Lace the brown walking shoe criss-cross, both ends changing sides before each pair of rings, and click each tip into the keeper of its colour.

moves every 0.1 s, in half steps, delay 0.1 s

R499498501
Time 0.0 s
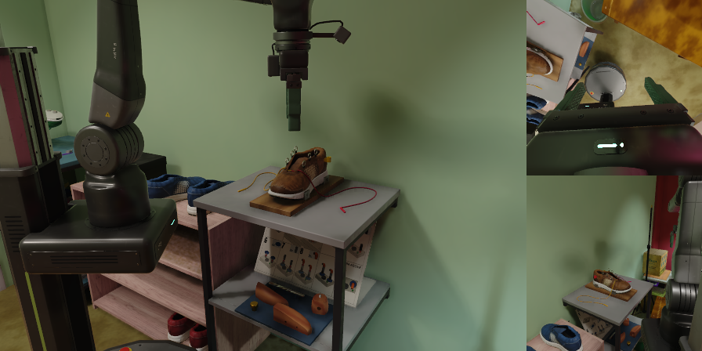C518 R513534439500600500497500400110e433447476

B500499503
B501495510
B501491519
B502486529
R499500499 B503482538
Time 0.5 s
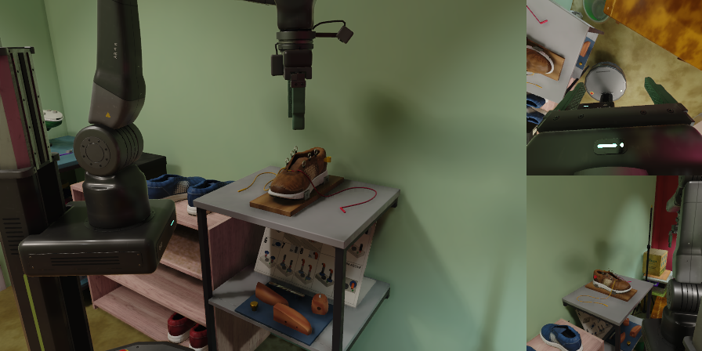C518 R515534442500600500501500400110e433447475

B504478546
B505474554
B505471561
B506469567
B507467571
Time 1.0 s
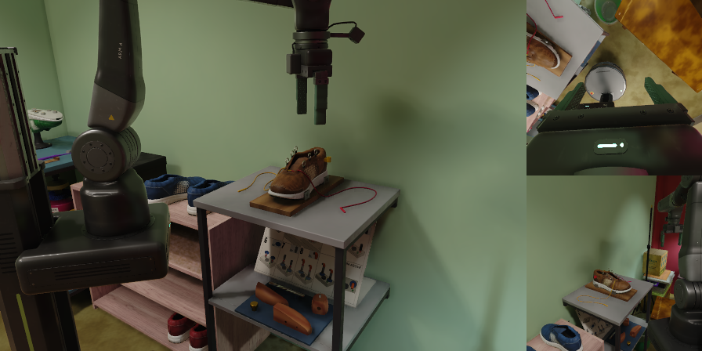C518 R524534453500600500521500402110e437447469

B507464575
B507463578
B508463579
B508463579
B507463579
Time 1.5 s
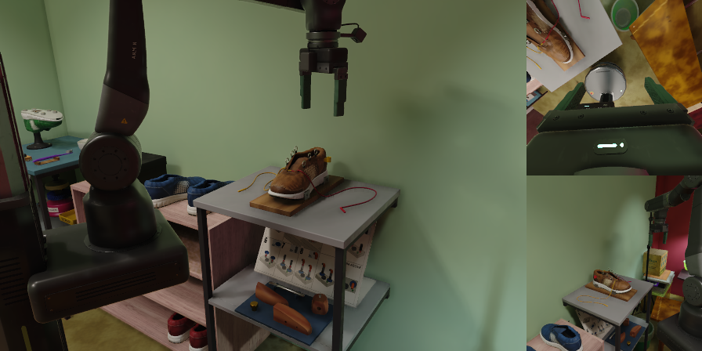C518 R532534472500600500549500413110e443447463

B507464577
B507466573
B507468568
B506470563
B505473556
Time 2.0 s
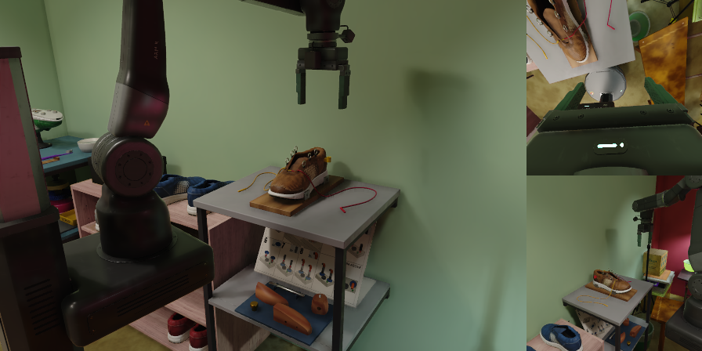C518 R534534492500600500571500430110e451447458

B504477549
B503481541
B502485533
B501489523
B501494513
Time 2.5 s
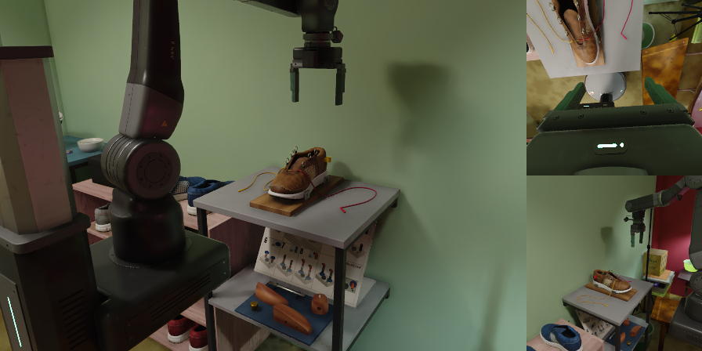C518 R532534503500600500582500442110e457447457

hold
hold
hold
hold
R488514510500500500460
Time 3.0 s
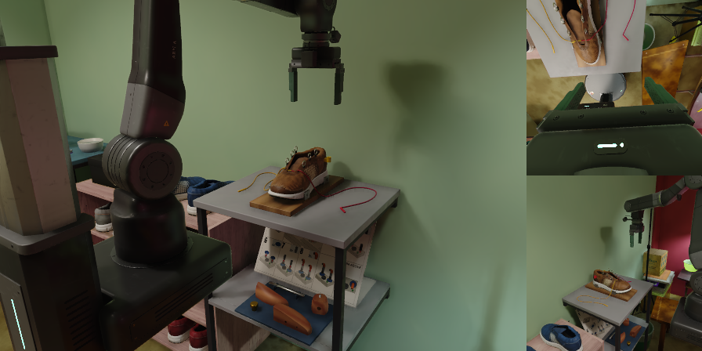C518 R532534504500600500582500443110e458447457

R475532524500502500460
R463550540500502500460
R454562550500502500500
R448570556500504500500
R448570556
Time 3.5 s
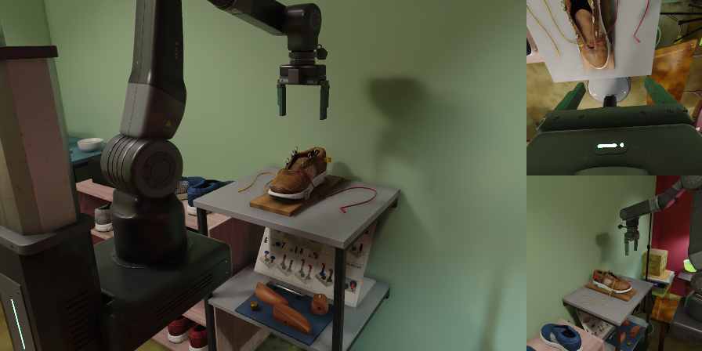C518 R523547514500600500581500442110e458448461

R448570556501502501500
R448570556501504501500
R450570554500504500460
R450570554501502499460
R448570556503502500460
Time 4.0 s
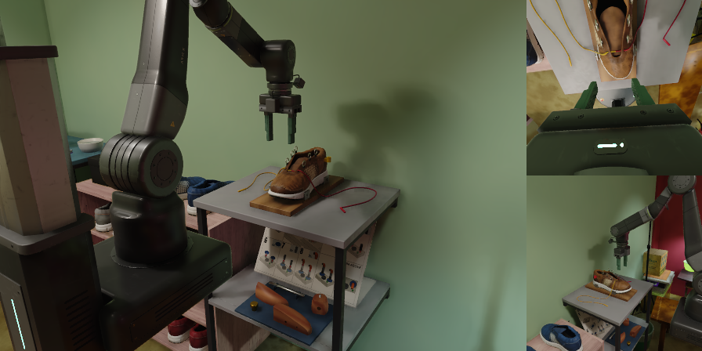C518 R509567530500600499580499439053e460452474

R448570556501502501500
R450570554500504500500
R450570554
R450568554501502501500
R450568554501502501500
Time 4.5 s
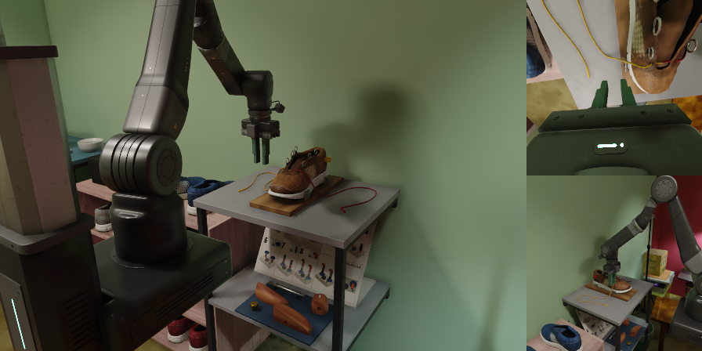C518 R495587546500600499578499437023e459460492

R454564550501504499500
R458556543
R469540531501502501500
R481526521
R492512509
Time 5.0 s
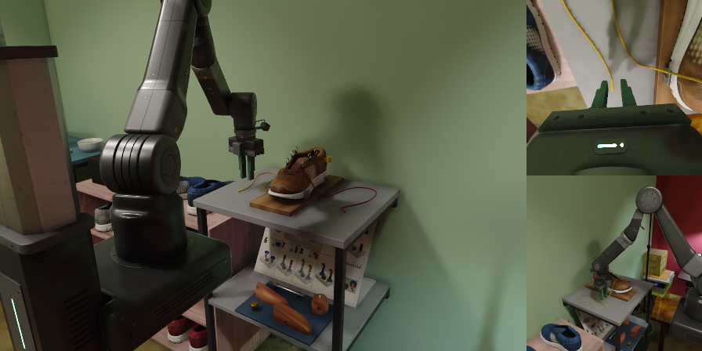C518 R485602558500600499576500435023e456470507

hold
hold
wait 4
R500496497
hold
R500498497
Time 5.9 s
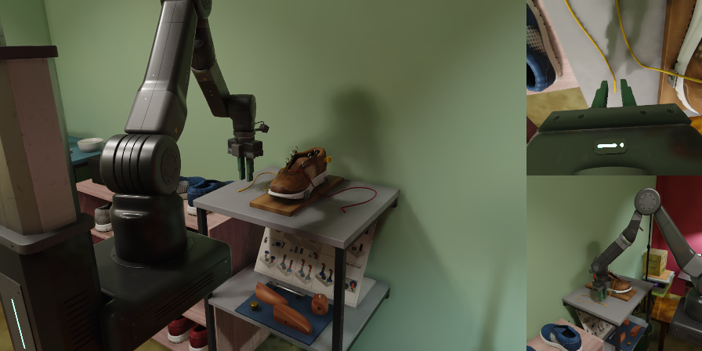C518 R484603559500600500576500435023e456471509

hold
hold
R498518496500506500500
R497534497500512500500
R497538497
R499528499501504499500
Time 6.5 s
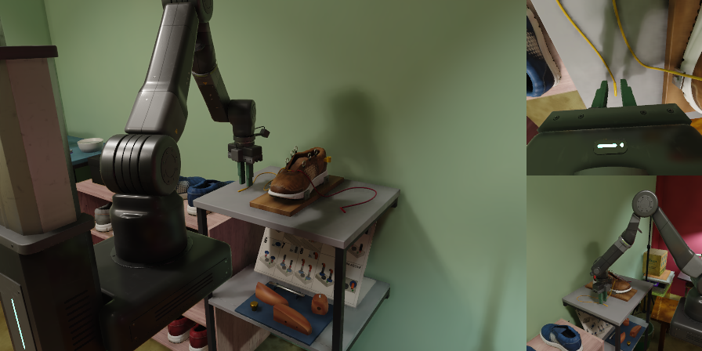C518 R484607558500600500573500432023e456473511

R500516497
hold
hold
R500500497500500500478
hold
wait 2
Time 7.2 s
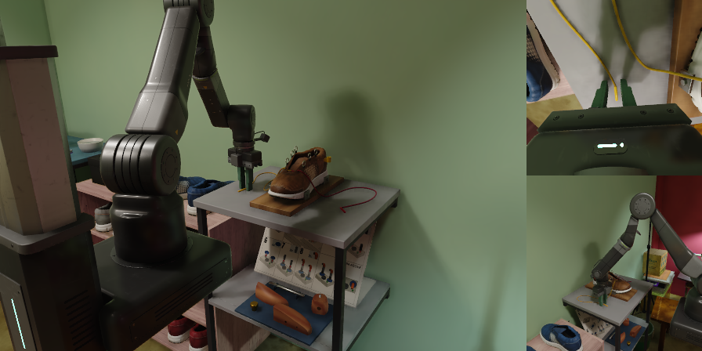C518 R484610558500600500572500431023e457475513

hold
hold
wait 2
R501478496
R501454496500498500500
R503430497500488500500
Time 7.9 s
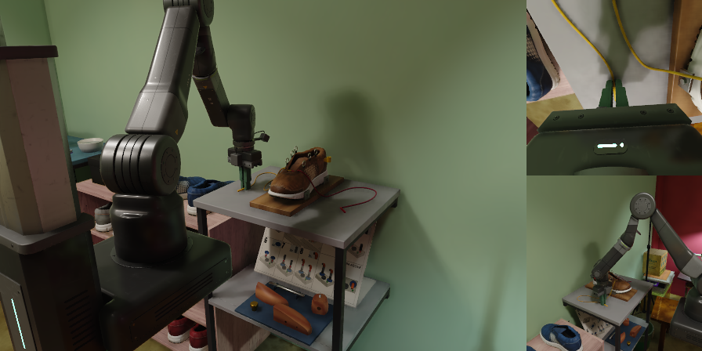C518 R484609558500600500572500431005e456474512

R507416495500474500500
R512406492500452500500
R518400489500434500500
R522398488500426500500
R522398488499422501500
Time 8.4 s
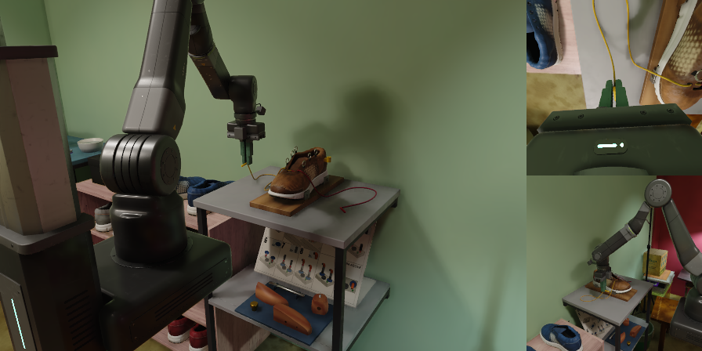C518 R486586557500600501591500460005e454463498

R522398488499420501500
R524400486500420500500
R534410477500420497500
R545426468501418496500
R560460455503424494500
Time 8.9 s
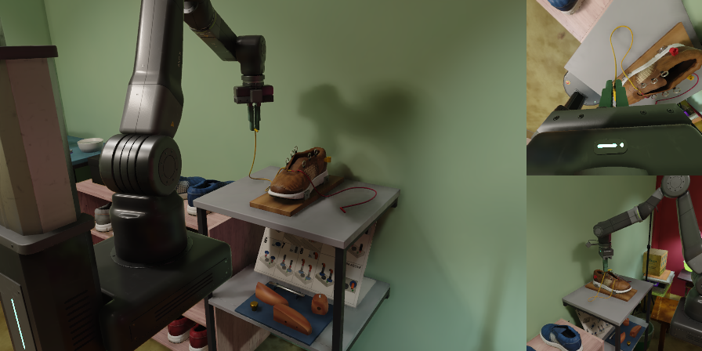C518 R493559553500600500594499533005e454454483

R570492445507434493500
R574520440507448493500
R574536440507458493500
R564546448511462494500
R551552457515466495500
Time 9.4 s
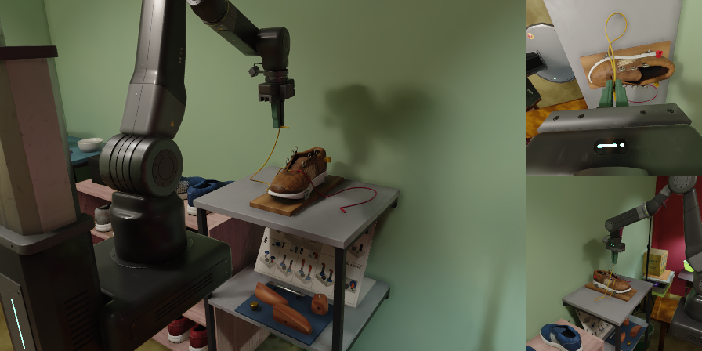C518 R512558539504600507561492579005e458452474

R522558476520474499500
R493564499524482503500
R482560519524488506500
R487550529523490508500
R500534530520494508500
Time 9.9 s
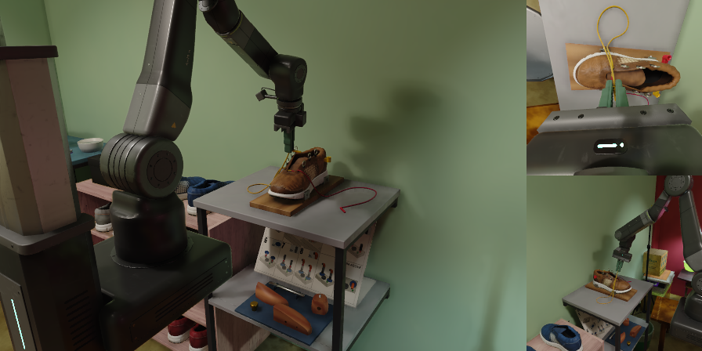C518 R517574535500596527542476587005e466454476

R508518527514496505500
R508506515507498504500
hold
hold
hold
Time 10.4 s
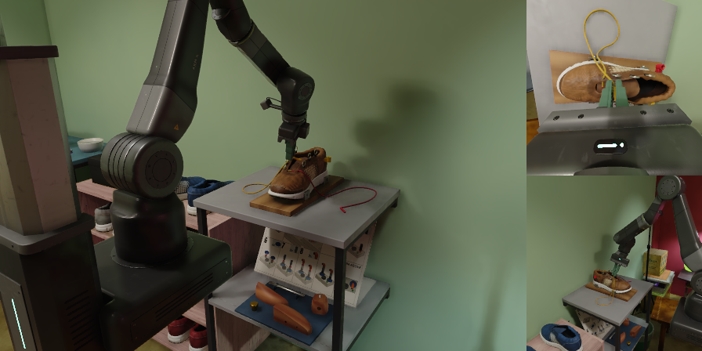C518 R518580541495593537540468586005e471457480

hold
hold
R496500499
hold
hold
R499498499
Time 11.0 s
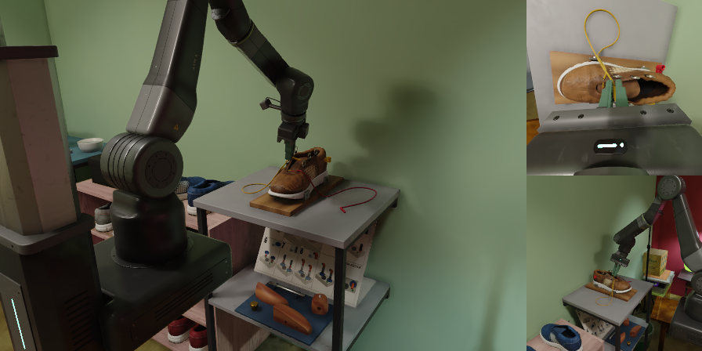C518 R518580541495593537540468586005e471457480

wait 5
R504508498501506499500
R510516495500512497500
R521516492495520493500
R528512488492526488500
R528510488491526483500
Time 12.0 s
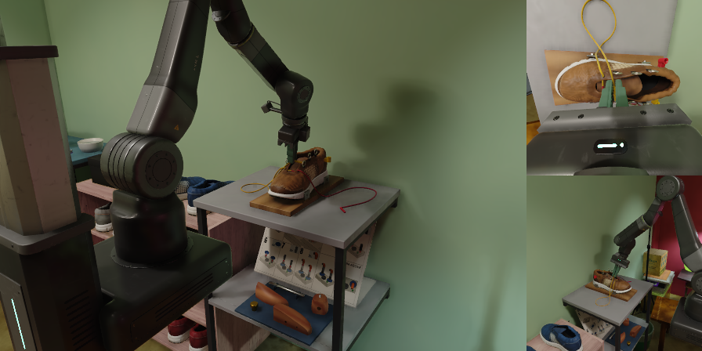C518 R521582540500593536547468582005e472458481

R524508489492522485500
R514504494495512490500
R506500497498504496512
hold
hold
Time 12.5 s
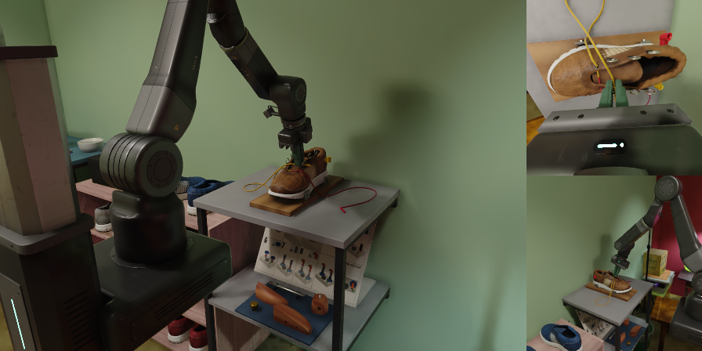C518 R525584539515594530556467576005e470458483

hold
R500498497
R494484495503500506500
R491470492506500508500
R504474484507500510500
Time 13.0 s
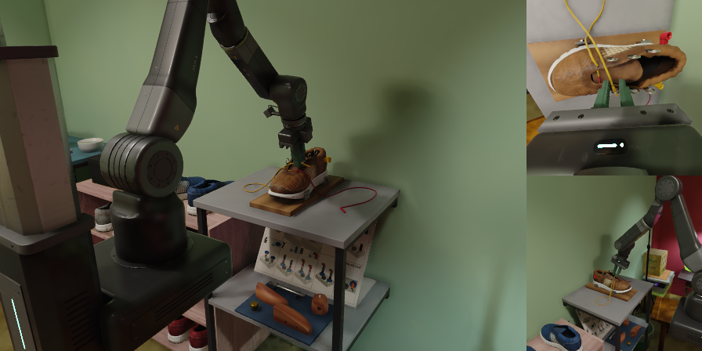C518 R525583538514594531557467576017e470458482

R520488481509500511500
R528502482506500511500
R523510483505498510500
R511508491
R503502497501500501500
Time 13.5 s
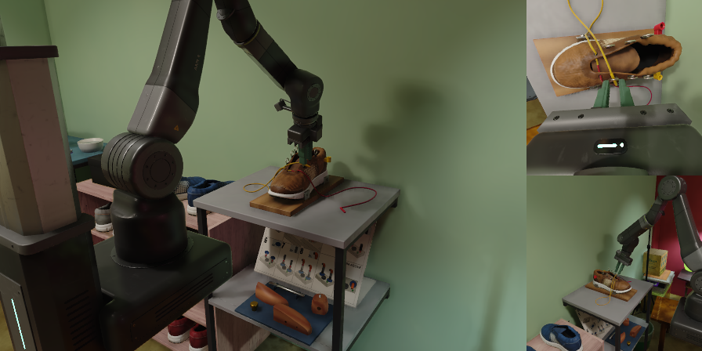C518 R530581534505593537559468574017e475458478

R499498499
hold
hold
R500508503
R503520506
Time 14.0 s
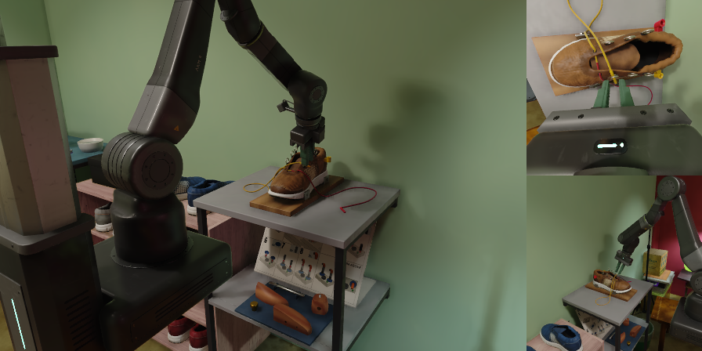C518 R531581534504593537560468574017e475458478

R505522507
R505516507
hold
R500500500
R499498499500500500483
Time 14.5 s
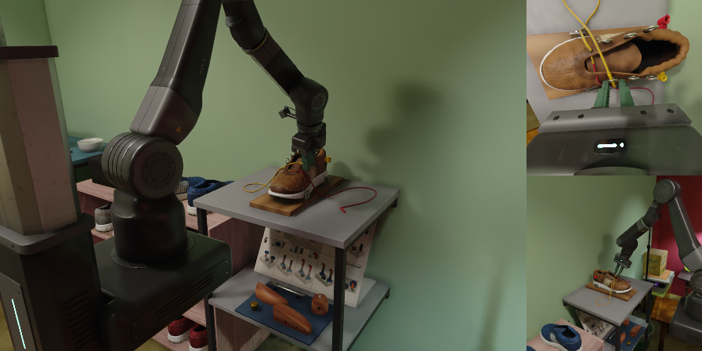C518 R532586536504593537560468574017e478460481

hold
hold
hold
hold
hold
R501498496
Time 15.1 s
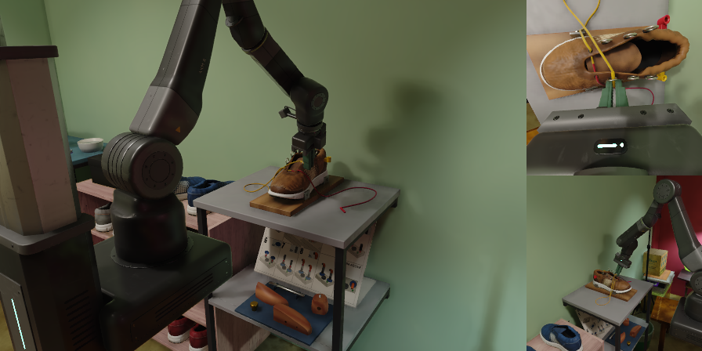C518 R532586536504593537560468574005e478460481

R515500484496500499500
R529504472492500500500
R538508459490504502500
R539512446489508500500
R537516428486518501500
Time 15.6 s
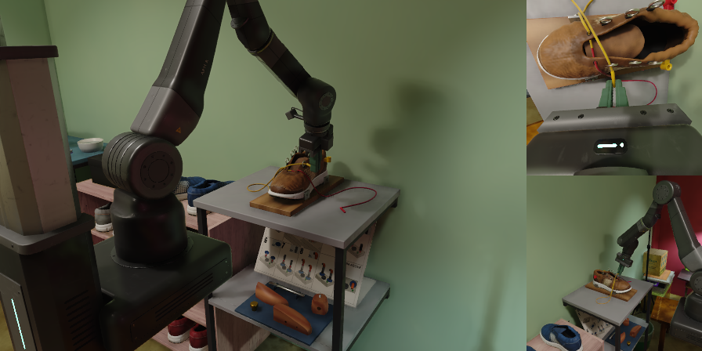C518 R537587530504595532561473575005e482462480

R533522411483526501500
R529526401483530501500
R526528398483532501500
R524528403483534501500
R523526407485532502500
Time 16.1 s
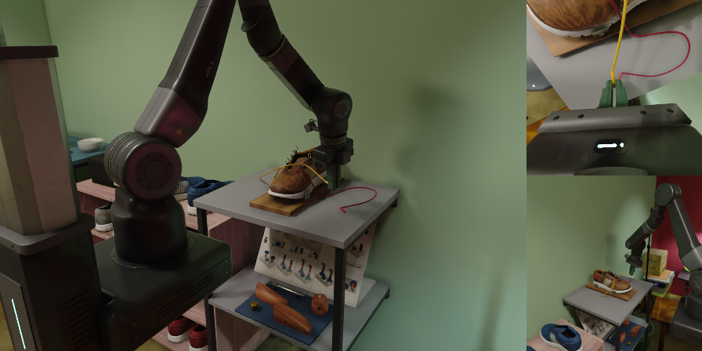C518 R547593506508598517577483561005e488463476

R517522423486528503500
R510522444490522505500
R498526479492514506500
R486530512492508506500
R477532536495504506500
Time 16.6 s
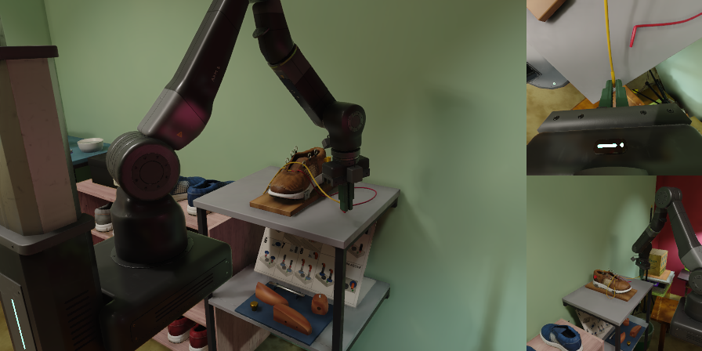C518 R551601489506600504590493543005e495467474

R474534546496500507500
R476528541497500506500
R484518529499500504510
R491508513
R496502504
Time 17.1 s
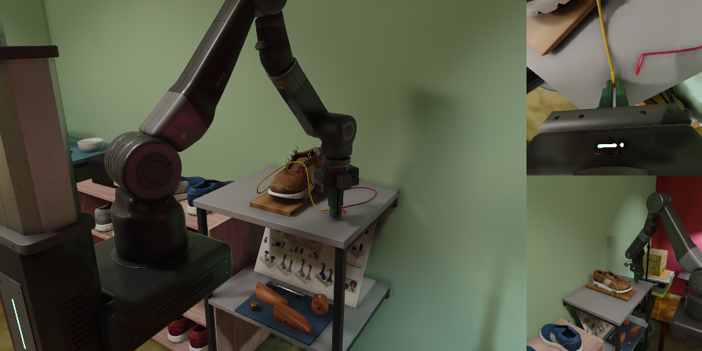C518 R545609499500600500591500541005e498472483

hold
hold
hold
R496496502500500500504
R489492515
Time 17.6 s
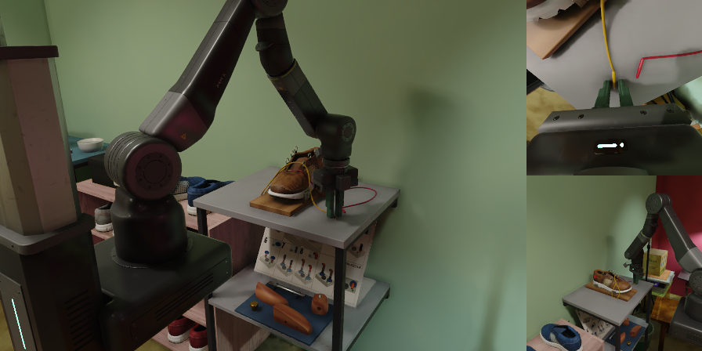C518 R545609500500600500591500542015e498473484

R486488527
R486486530
R487488526
R491492513
hold
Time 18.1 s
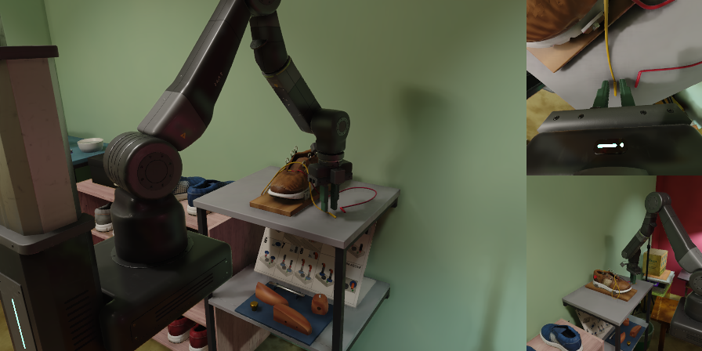C518 R542607506500600500591500542019e494472486

hold
hold
hold
R499514499500506500500
R499526499500510500481
R499520499501508499500
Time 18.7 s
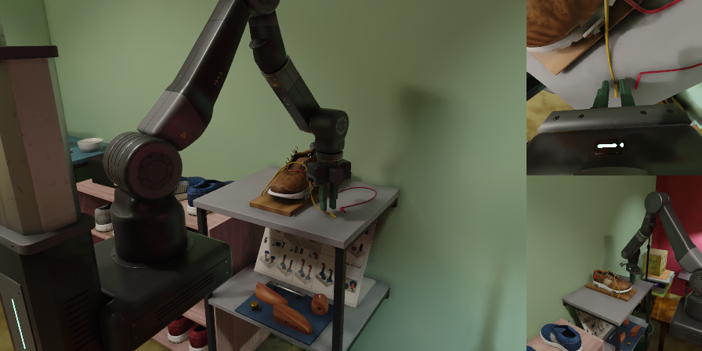C518 R542608506500600500592500540019e494472487

hold
hold
hold
hold
R501498499
R507482493
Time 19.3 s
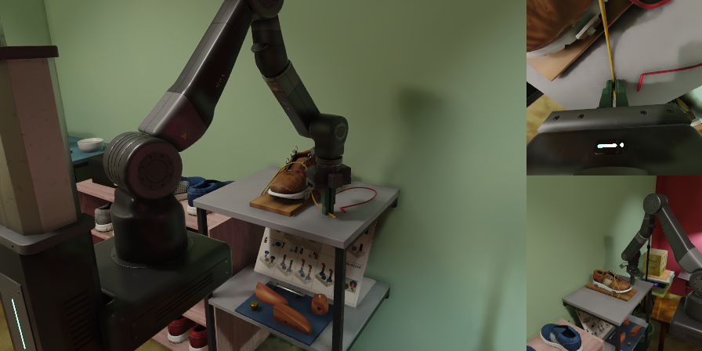C518 R542610506500600500593499537005e496473488

R516464482500498500500
R534456466500494500500
R550462451500494500500
R564474439500494500500
R571482432500494500500
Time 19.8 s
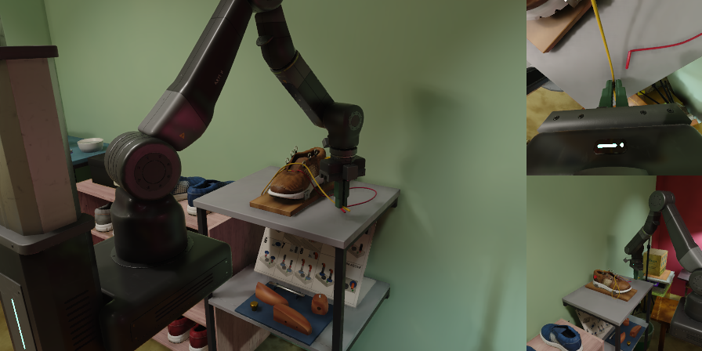C518 R551602497500600500592500540005e496470481

R572486431500494500500
R572486431499492499500
R572486431499492499500
R571486432500494500500
R571488432500494500500
